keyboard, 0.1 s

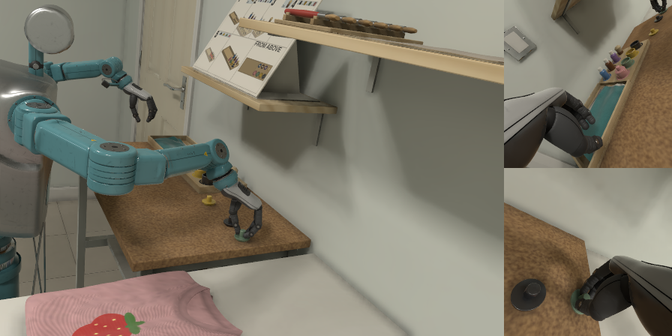R 55 538 1092, 0 100 0, 99 0 -11, 8, tips 17 36 124, 21 59 124, 4 57 125. L -354 441 1732, 18 98 0, -98 18 3, 23, tips 15 -28 124, 21 -65 125, 4 -66 125. Base. Camera 563, 5 32 95, 99 -15 0

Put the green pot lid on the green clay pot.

R> x8 L> x1
